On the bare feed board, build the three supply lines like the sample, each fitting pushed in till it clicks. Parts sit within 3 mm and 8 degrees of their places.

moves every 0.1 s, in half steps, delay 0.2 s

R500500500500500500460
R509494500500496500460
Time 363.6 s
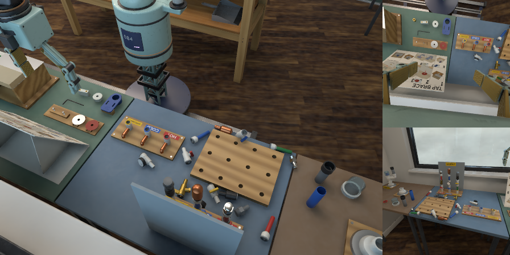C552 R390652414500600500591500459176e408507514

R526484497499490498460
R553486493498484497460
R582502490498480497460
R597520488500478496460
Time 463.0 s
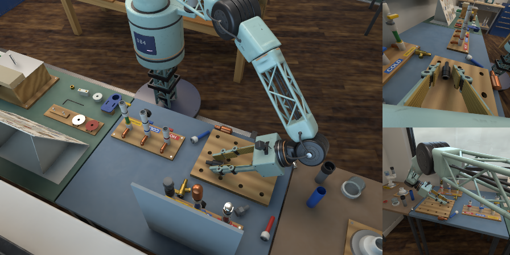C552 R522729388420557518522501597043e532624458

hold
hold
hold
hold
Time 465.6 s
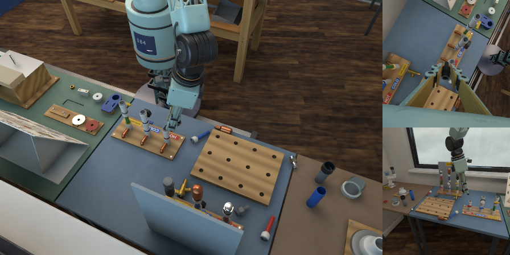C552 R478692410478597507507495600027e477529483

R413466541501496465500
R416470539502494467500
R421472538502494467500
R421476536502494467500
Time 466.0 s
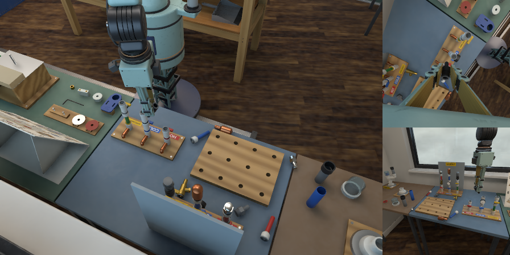C552 R458684419505600505501495600027e452515495

R422480537502494467500
R422484537501494465500
R426490535500494463500
R431498533500492463500
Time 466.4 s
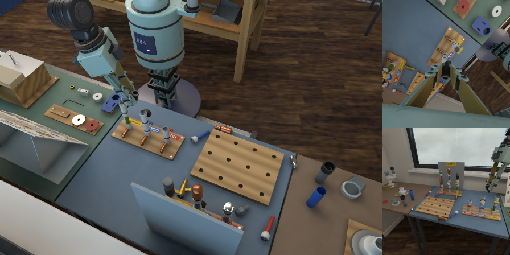C552 R442679427529596505495496600027e431510501

R446512526499492466500
R466524517500494472500
R483526507502496483500
R496520500
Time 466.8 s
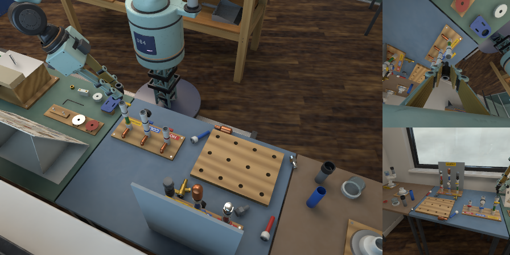C552 R429679433551586505491500600027e411514500

hold
R501502502
hold
hold
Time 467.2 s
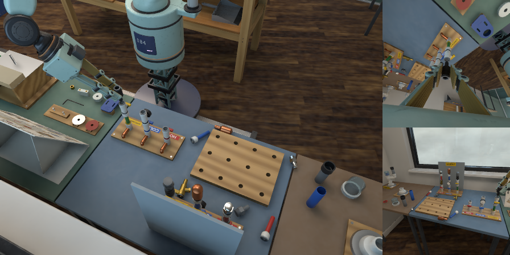C552 R427683434557582507489500599027e405520495

hold
R502508499
R501514497
R501518497
R500516500
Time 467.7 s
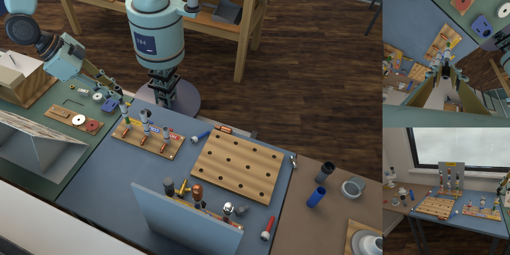C552 R427683434557582506489500599027e405520495

R500518500
R500518500
R500518500
R500520500
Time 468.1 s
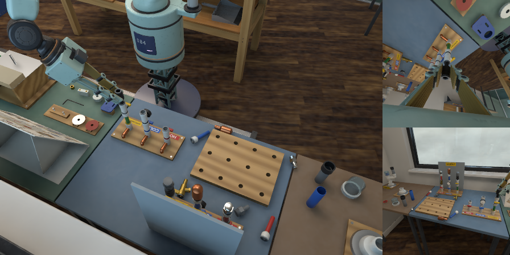C552 R427687434557582506489500599027e404522493

R503522501499500503500
R503524501
R504524500500500504500
R506528499
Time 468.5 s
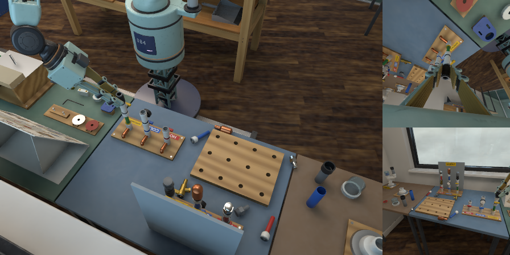C552 R427691434557582506489500599027e403524491

R507530500499500505500
R507532500
hold
hold
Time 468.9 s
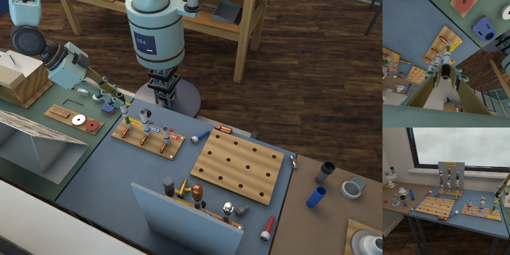C552 R427691434557582507489500599027e403524490

R504522500500500504500
R502514499499500503500
R500506500500500500500
R500498500
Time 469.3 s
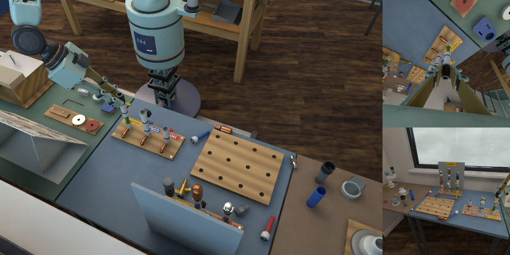C552 R427691434557582506489500599027e403524490

R500496500
hold
hold
R499498498
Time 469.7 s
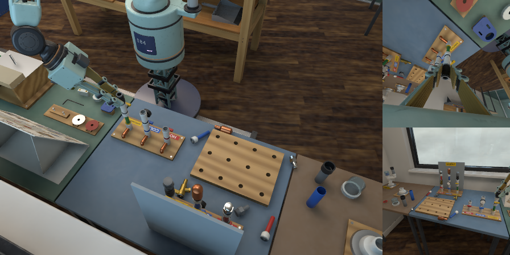C552 R427691434557582506489500599027e403524491

R502500499500500500515
hold
hold
hold
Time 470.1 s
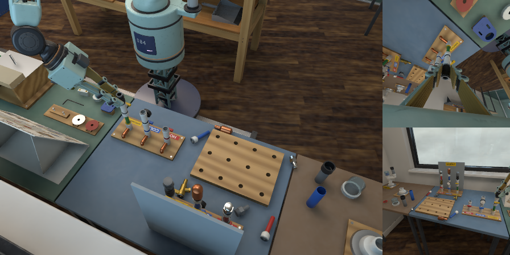C552 R427691434557582507489500599027e403524490

hold
hold
hold
R496490500
R490476499
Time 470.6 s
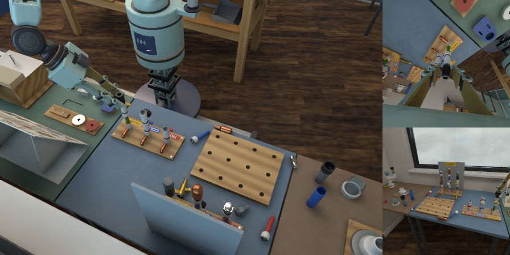C552 R427691434557582506489500599042e403524490

R484448496499498503500
R485426490498498504500
R512420472495496507500
R544432452493492511500
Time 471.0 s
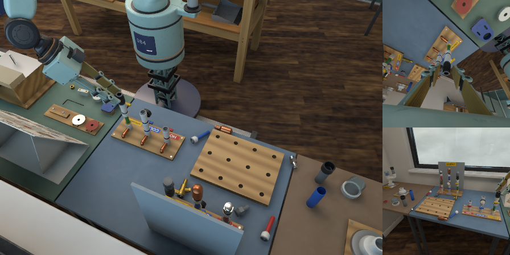C552 R425683433556583506488501599042e404521494

R572454436494490513500
R583474432494492513500
R588490429493494511500
R591498430492494509500
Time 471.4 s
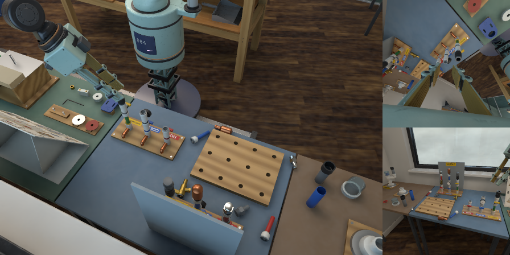C552 R435670423548587505483504598042e415514500

R589506433491494508500
R589512431491494508500
R590516432491494508500
R590518432489496509500
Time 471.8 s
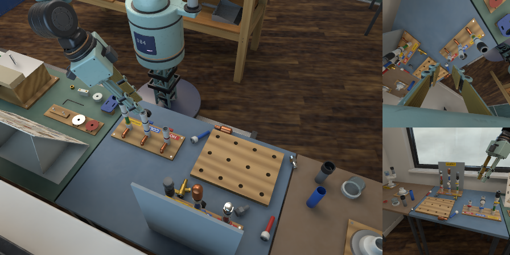C552 R454670408540591504477506597042e429515494

R589524433491496508500
R589526433491496508500
R589530433491496508500
R590530435490496506500
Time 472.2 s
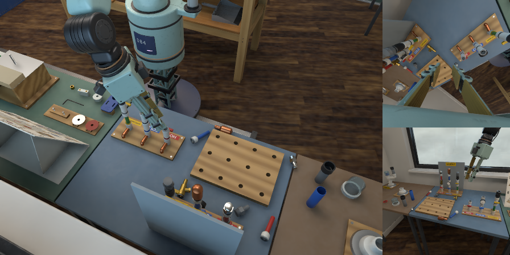C552 R473674394533594502472508596042e442521487

R588534436490494506500
R585538435491494508500
R586540437489496509500
R586542437489496509500
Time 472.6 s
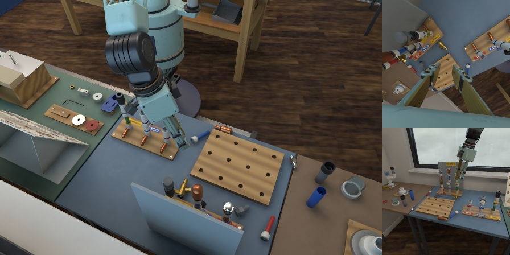C552 R492681380527596499466510594042e455530478

R584546438490496506500
R582550437490494506500
R581554440491494508500
R582556442489496509500
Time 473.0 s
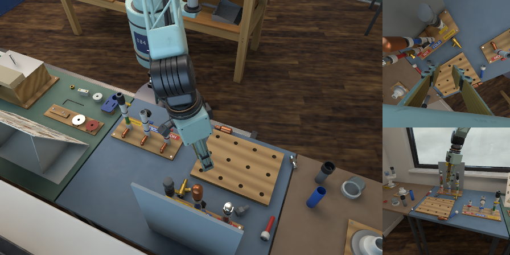C552 R510690366520598496462512592042e469542469

R578564444488496507500
R573568447488494507500
R565574449489494509500
R559578457491494508500
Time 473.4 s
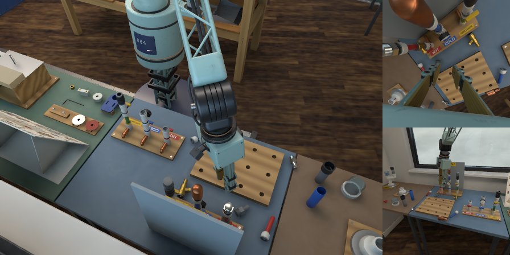C552 R526701354514599492457513589042e483558460

R542572469491496505500
R525564479490498503500
R510548490492498502500
R504534495
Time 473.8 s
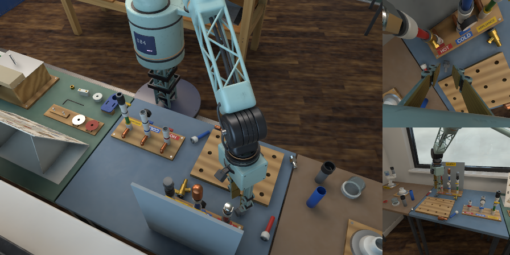C552 R537717346508599489453513587042e494577454

R500518500
R500504500497500499500
hold
hold
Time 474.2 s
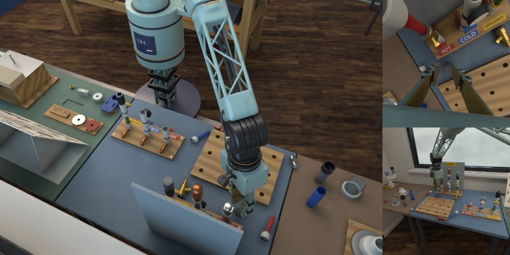C552 R538722345507599487452515586042e496581453

R500514500
R500528500
R500542500499498498500
R500542500
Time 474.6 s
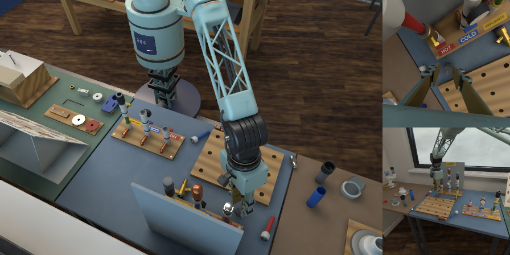C552 R538724345507599486452516586042e496581453

R500536500
R502526499
R500514500
R500508500
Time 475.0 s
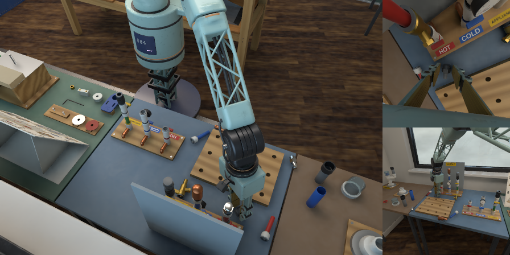C552 R538733345508599486451516586042e496586451

R500506500
hold
R500500500500500500460
R500500500500500500460
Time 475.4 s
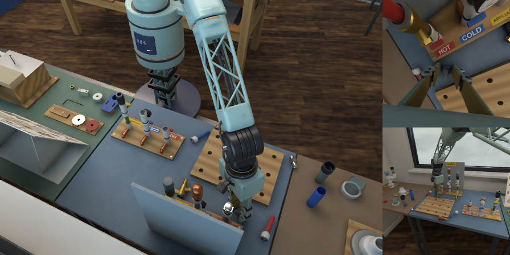C552 R539734345508599486451516586042e497587450

R500500500500500500460
R500500500500500500463
hold
hold
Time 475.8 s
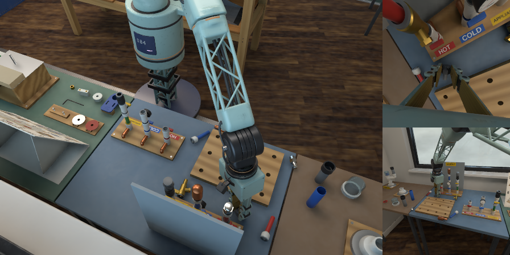C552 R539734345508599486451516586030e497587450

hold
hold
R500492500
R500482500
R497458502
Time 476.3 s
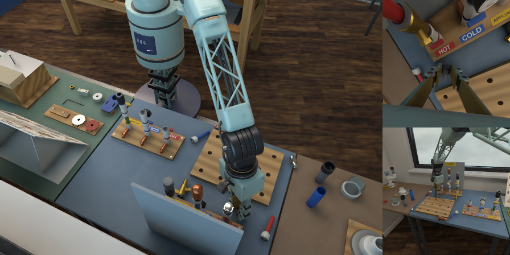C552 R539734345508599486451516586029e497587450

R491438508
R468422528
R441422550502502503500
R423426567502508515500
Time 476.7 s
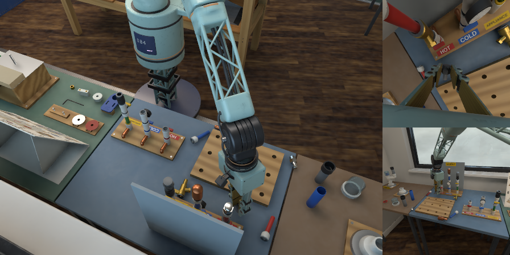C552 R537724346508599485451517586029e495581452

R416432571503514530500
R416442571504518544500
R414444572504520551500
R413444573501522555500
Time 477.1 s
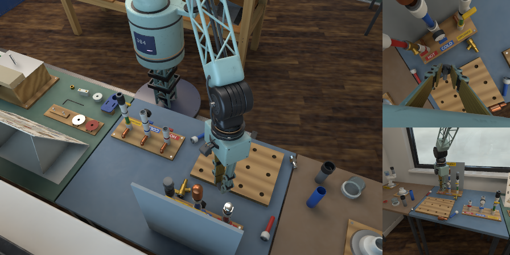C552 R521709360496599483456513589029e490558463

R410446572501524557500
R411448574501526559500
R411450574501526559500
R411450574500526560500
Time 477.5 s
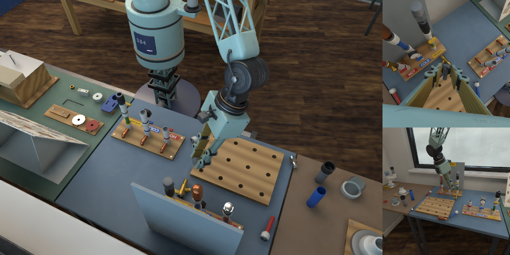C552 R502697376461591486467501595029e496548473

R411454574501526562500
R413454573502526561500
R411456574501528559500
R410456577500528560500
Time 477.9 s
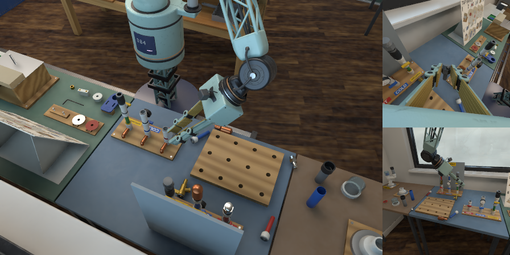C552 R485688390432573493483494598029e502548476

R410458577500526560500
R410460577500526560500
R409462579501526557500
R409466579501526555500
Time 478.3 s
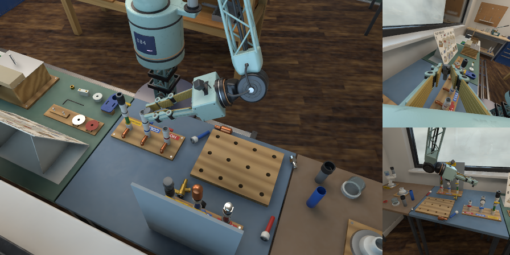C552 R464677408408538508505493600029e506555472

R412472576500524548500
R418482570501518534500
R427492562501510518500
R450510545
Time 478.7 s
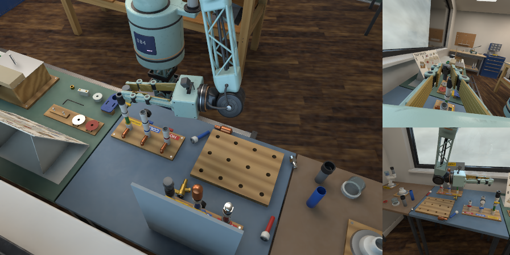C552 R447671423402508521521499598029e502564464

R471524526
R490524510
R497516502
hold
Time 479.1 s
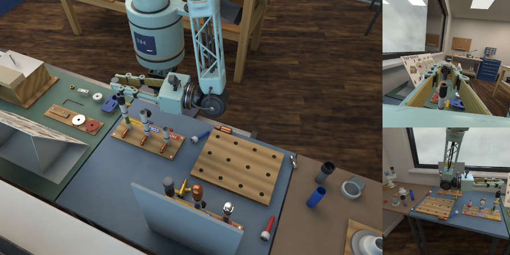C552 R435672433403500524524500597029e497566461

hold
hold
R500506500
R500512500
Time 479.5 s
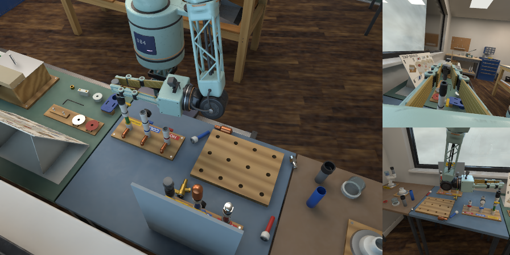C552 R435674433403500525525500597029e497567460

R500514500
R500516500
R500518500
R500520500
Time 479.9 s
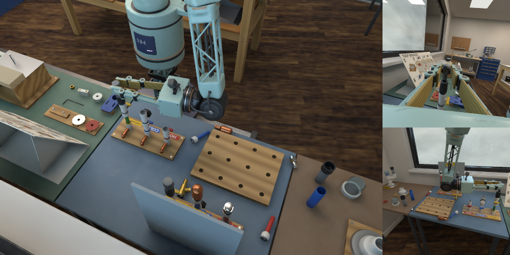C552 R435676433403500525525500597029e497569459

R500520500501500497500
R500520500
R500518500
R500516500498500497500
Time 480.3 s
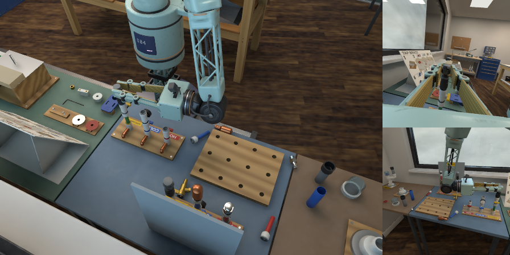C552 R435680433403501525525499597029e498572458

R500516500
R500520500499500494500
hold
R499522498498500492500
